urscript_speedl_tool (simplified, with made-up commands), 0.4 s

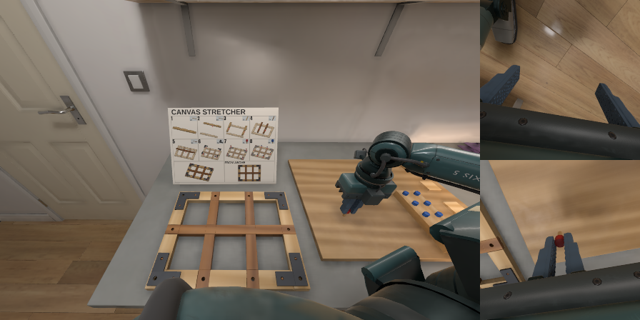R 310 410 282, 1 100 0, 100 -1 0, 13. L -344 940 -220, 0 100 1, -94 1 -35, 110. Base. Head -20 39. Camera 1343, 0 63 77, 100 0 0

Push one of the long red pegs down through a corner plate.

right: speedl(in_tool([0.039, -0.234, 0.000, 0.00, 0.00, 0.00]), a=5)
right: rq_move(255)
left: speedl(in_tool([0.000, 0.000, 0.000, 0.00, 0.00, 0.00]), a=5)
left: rq_move(0)
set_base([0.000, 0.000, 0.000])
set_head([0.00, 0.00])
